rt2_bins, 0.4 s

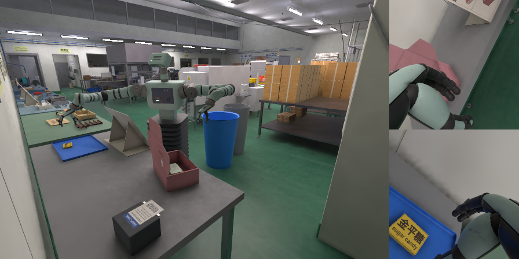R 499 -567 161, 1 -1 -100, 71 -70 2, 72, tips 13 -3 104, 18 81 105, 4 81 105. L 395 397 199, 13 11 -98, -64 77 0, 34, tips 13 -16 104, 18 -63 105, 3 -62 105. Base. Camera 1595 599 545, -93 -20 -31, -21 98 -1

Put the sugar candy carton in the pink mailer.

0 131 122 102 127 128 126 29 128 128 128 128 128 128 128 128 128 128 128 128 128 128 128 147 128 128 128 128 128 128 128 128 128 128 128 128
